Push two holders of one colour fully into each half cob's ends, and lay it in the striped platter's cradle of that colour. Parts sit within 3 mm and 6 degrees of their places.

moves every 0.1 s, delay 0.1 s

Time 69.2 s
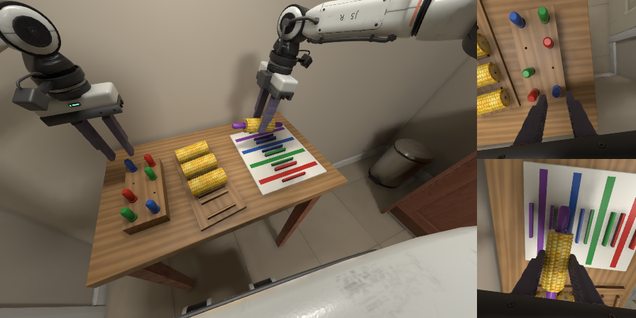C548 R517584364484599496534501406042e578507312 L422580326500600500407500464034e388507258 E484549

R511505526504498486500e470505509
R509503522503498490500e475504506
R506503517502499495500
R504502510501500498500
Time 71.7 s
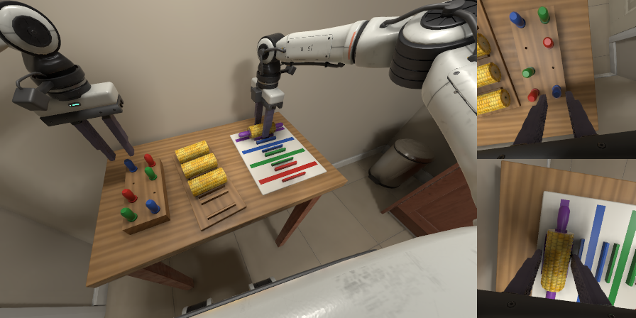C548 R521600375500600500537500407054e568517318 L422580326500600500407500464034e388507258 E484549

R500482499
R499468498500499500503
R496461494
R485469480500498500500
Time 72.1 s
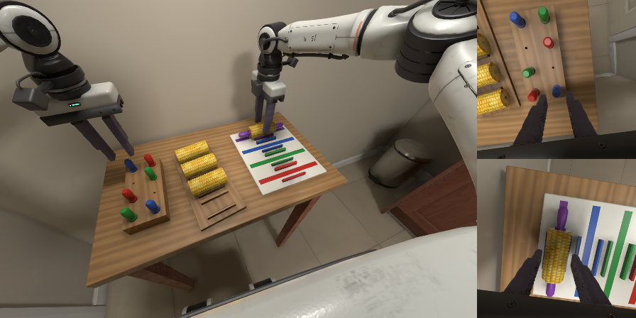C548 R521589374500600500537500407054e568511316 L422580326500600500407500464034e388507258 E484549

R474483465
R469494458500498500500
R467500456499497500500
R466502456499497500500
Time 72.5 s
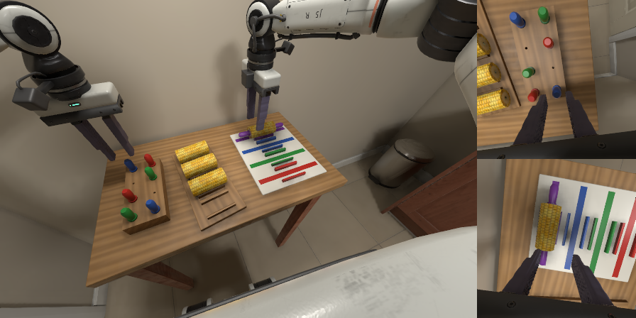C548 R511583362500600501540501408057e569505314 L422580326500600500407500464034e388507258 E484549

R466502456499497500500
R467502455499497500500e484488496
R467503455
R467503455500498500500
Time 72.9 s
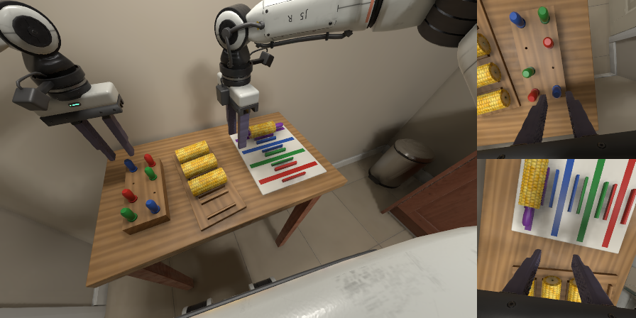C548 R496584342500600500544500410057e564501312 L422580326500600500407500464034e388507258 E484549

R467502456500497500500
R468501459499497501500
R472502463499498501500
R479502471
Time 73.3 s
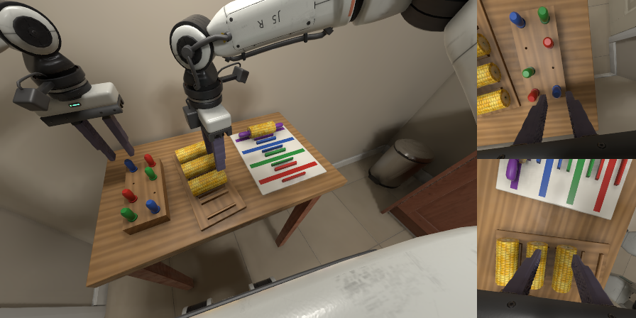C548 R482585323500600501547500412057e553497311 L422580326500600500407500464034e388507258 E484549

R486501480500499500500
R493500491
R497500498
hold
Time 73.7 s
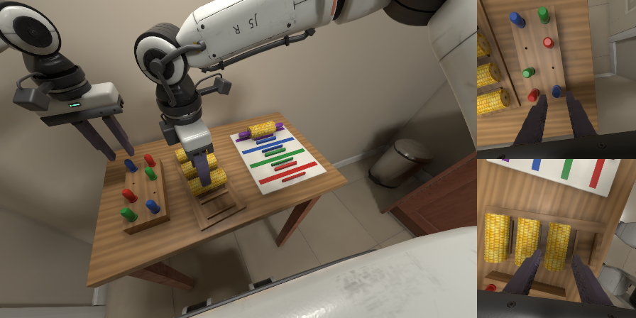C548 R475585314500600501548501412057e547496309 L422580326500600500407500464034e388507258 E484549

hold
R500507500 L500508500
R500515500499500500497 L500517500
R500522500 L500525500
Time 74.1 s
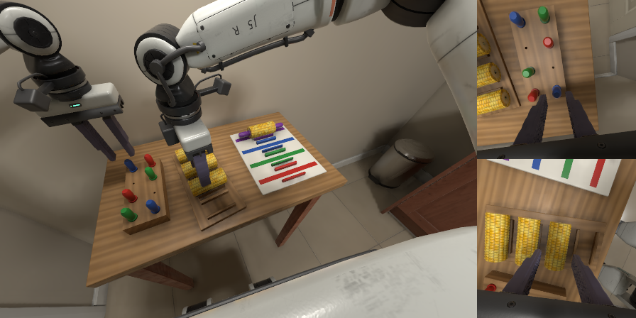C548 R475586314500600501548501412057e547496309 L422582326500600500407500464034e388507259 E484549

R500525500500500500500 L500528500e500508504
R500522500501500500497 L500524500
R500516500 L501517500
R500508500500500500497 L500509500
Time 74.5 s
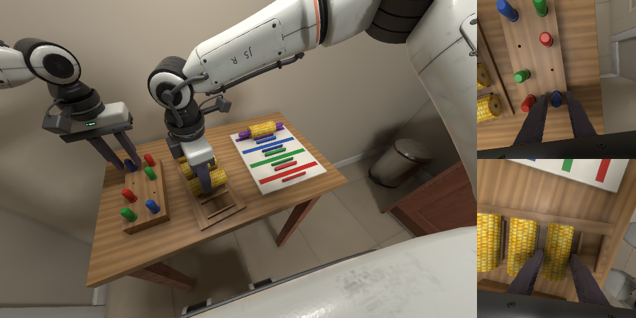C548 R475596314500600500548500412051e545501311 L422592326500600500407500464034e388511260 E484549

hold
R500500500
R500500500500500500497 L500500499500500500466
hold
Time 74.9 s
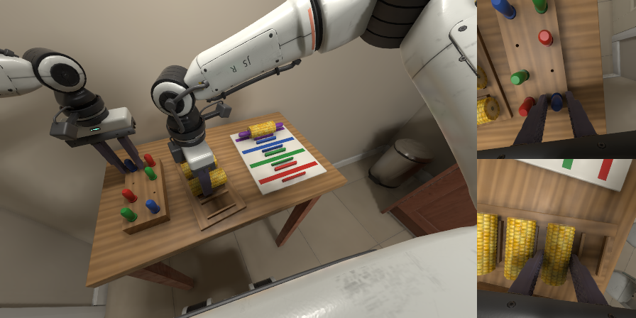C548 R475598314500600500548500412048e544501311 L422595326500600500407500464034e387512260 E484549

R500500500500500500497
hold
R500500500500500500497
hold
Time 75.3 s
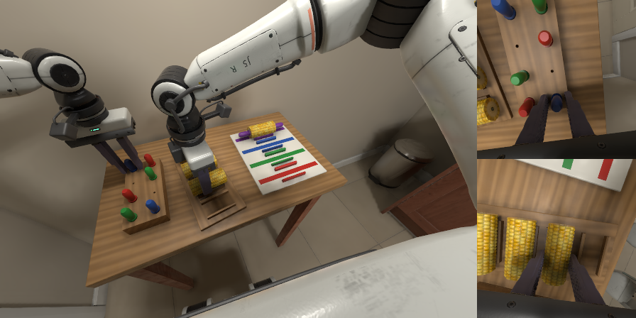C548 R475598314500600500548500412043e544502311 L422595326500600500407500464020e387512260 E484549

R500499500500500500497
R500492500
R500484500500500502497
R498479499498501506500
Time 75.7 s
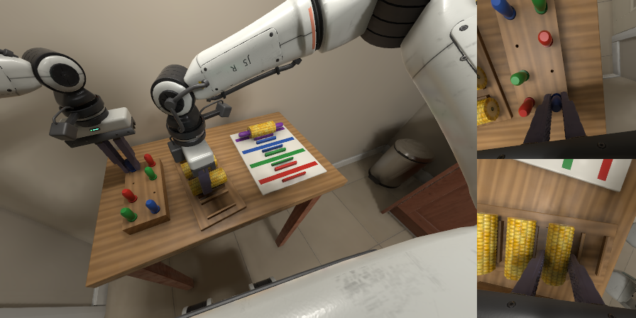C548 R475597314500600500548500412042e545501311 L422595326500600500407500464017e387512260 E484549

R498476499496503510500 L500498500
R499476499495504514500 L500491500
R502478498495505516500 L500482500
R507483498495505517500 L500472500
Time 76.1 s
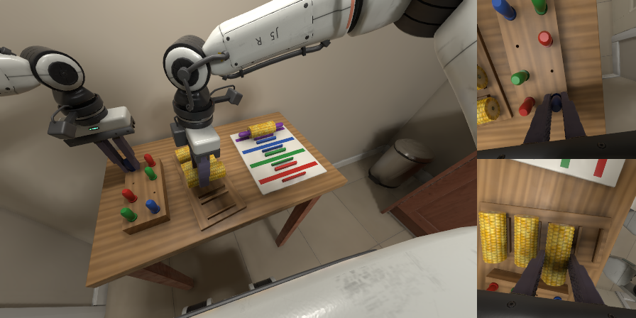C548 R475587313486599496545502411042e556499312 L422593325500600500407500464017e387511260 E484549

R512488498495505517500 L501464500500500499500
R515493498494505516500 L503455500500500497500e503483494
R516497498494504516500 L507451499500500495500e504482494
R517500498495504516500 L523460495500500494500e505486497
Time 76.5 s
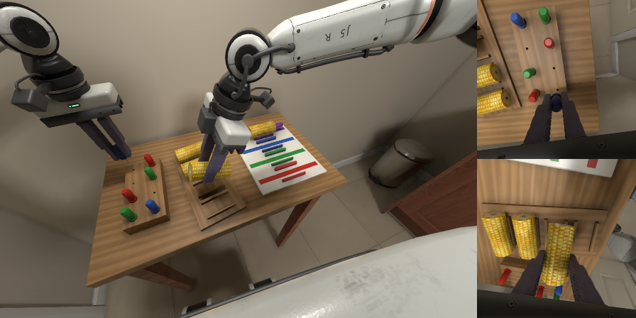C548 R480582313458590490536506407042e584506310 L423575326504600501407504463017e388504257 E484549

R517501498495505516500 L540474492500500494500e507489501
R518500498494505516500 L550487490500500494500e509491504
R518500498494504516500 L554495488501500494500
R517501498494504516500 L555499488501500493500
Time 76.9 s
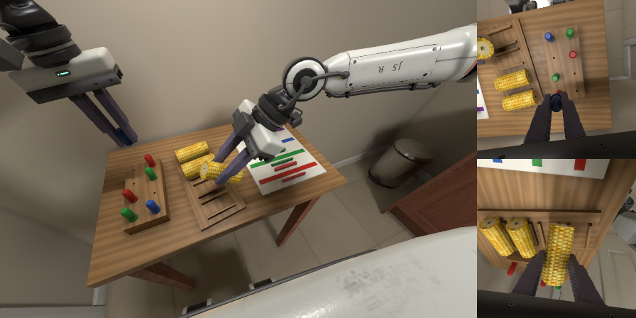C548 R487582312439578487528506404042e600516305 L437565323511599501408511463017e391501257 E484549

R517500499494505516500 L555498488501500493500
R517501499494505516500 L555499488500500493500e513495509
R517502498495505517500 L555499488500500493500e515494510
R516504499495504516500 L555498488501500493500e516495510
